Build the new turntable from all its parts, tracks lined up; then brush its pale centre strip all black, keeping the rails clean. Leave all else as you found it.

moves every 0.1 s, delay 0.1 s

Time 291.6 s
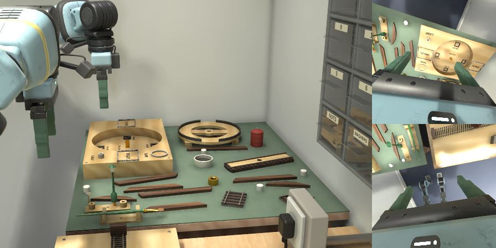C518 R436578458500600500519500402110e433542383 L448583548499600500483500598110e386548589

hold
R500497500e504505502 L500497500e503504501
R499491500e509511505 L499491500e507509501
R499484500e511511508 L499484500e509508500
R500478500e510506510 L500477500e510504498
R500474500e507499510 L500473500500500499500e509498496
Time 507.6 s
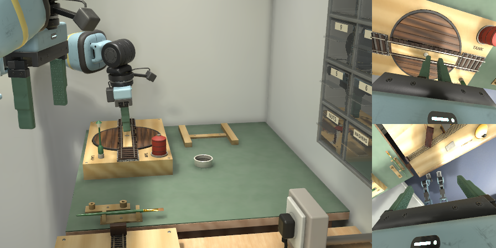C518 R449552421500600500489500401110e429532355 L458608569507600501513500401018e384556600

L507493446501500488500
L507500445502501488500
Re499500500 L507503445501501488500e532491492
L507504445501500488500e539489488
L508503445501500488500e544488483
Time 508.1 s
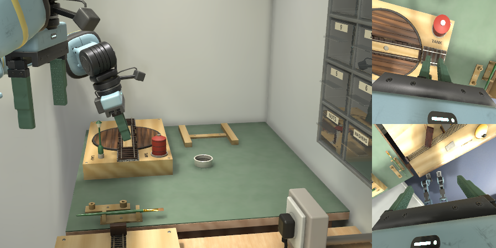C518 R449552421500600500489500401110e429532355 L463606540530595505512501401018e395553598

L506505445501500489500e549488476
L507504445500500489500e554487469
L507503445500500489500
L507503444501500488500
L506504445501500488500
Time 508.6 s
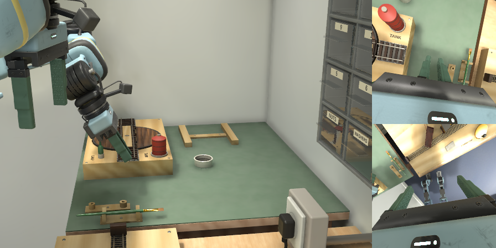C518 R449552421500600500489500401110e429532355 L467608510549587507512501401018e423546584

L506506446501500488503
L506512448501500488500e543509438
L505519454501500489500e534515440
L503521466500501492500e522515456
L502519480500501495500e511516473
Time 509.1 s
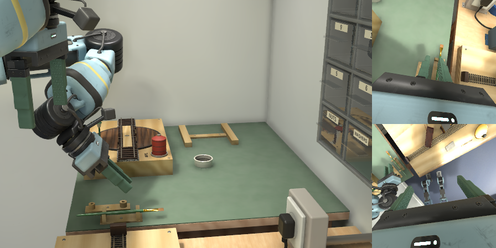C518 R449552421500600500489500401110e429531355 L470615483567574509512501401021e449550553

L502511491500500496500e505511485
L501506496e502506492
L500505498e501503497
hold
L500502500
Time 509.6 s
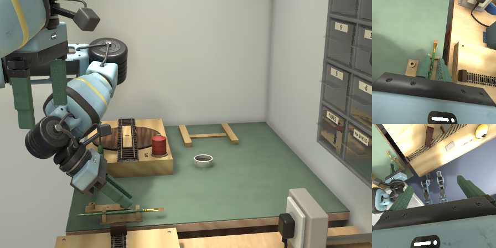C518 R449552421500600500489500401110e429532355 L471619479570571509512500401021e452555544

hold
L500500500
hold
L500501500
L499507501501500499500
L499512501501499499500
L500513501
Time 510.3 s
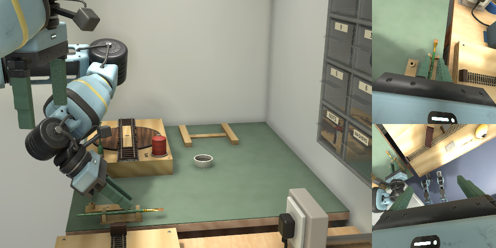C518 R449552421500600500489500401110e429532355 L470621479570571509512501401021e453556544

L500511501
L500506500
hold
hold
L500500500500500500479
